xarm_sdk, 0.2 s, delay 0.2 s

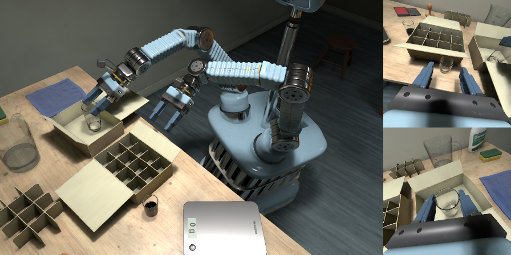R 755 -44 109, 85 15 -50, 18 -98 0, 55. L 558 104 84, 80 32 -50, 37 -93 0, 63. Camera 805 812 813, -32 -63 -71, -90 43 3
right.set_servo_cartesian([755.3, -43.5, 109.4, -180.0, -60.1, 10.1])
right.set_gripper_position(499)
left.set_servo_cartesian([558.1, 103.7, 84.4, 179.7, -59.8, 22.2])
left.set_gripper_position(572)

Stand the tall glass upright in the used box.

right.set_servo_cartesian([755.6, -43.1, 103.9, -180.0, -60.1, 10.1])
right.set_gripper_position(481)
left.set_servo_cartesian([558.1, 103.9, 84.3, 179.7, -59.8, 22.2])
